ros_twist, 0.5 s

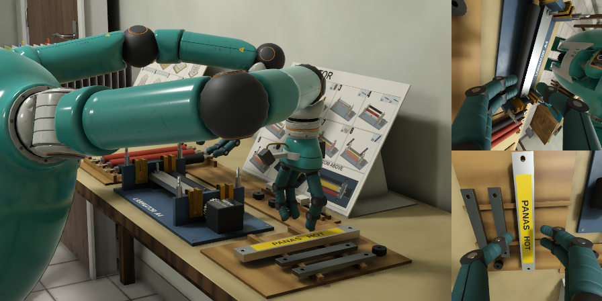R 469 -345 872, 0 0 -100, 0 100 0, 44, tips 0 -32 146, 12 30 147, -12 30 147. L 494 38 920, -65 2 -76, -75 -19 63, 31, tips 0 24 145, 12 -23 146, -12 -23 147. Base. Camera -274 -1378 1308, 48 84 -24, 87 -50 0

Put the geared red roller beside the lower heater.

right_twist: {linear: {x: 0.000, y: 0.000, z: 0.000}, angular: {x: 0.00, y: 0.00, z: 0.00}}
right_gripper: {position: 0.044}
right_thumb: {thumb_x: 0.000, thumb_y: 0.000, thumb_z: 0.000}
right_index: {index_x: 0.000, index_y: 0.000, index_z: 0.000}
right_middle: {middle_x: 0.000, middle_y: 0.000, middle_z: 0.000}
left_twist: {linear: {x: 0.004, y: 0.185, z: 0.019}, angular: {x: 0.50, y: -0.49, z: 0.80}}
left_gripper: {position: 0.031}
left_thumb: {thumb_x: 0.000, thumb_y: 0.000, thumb_z: 0.000}
left_index: {index_x: 0.000, index_y: 0.000, index_z: 0.000}
left_middle: {middle_x: 0.000, middle_y: 0.000, middle_z: 0.000}
cmd_vel: {linear: {x: 0.000, y: 0.000}, angular: {z: 0.000}}
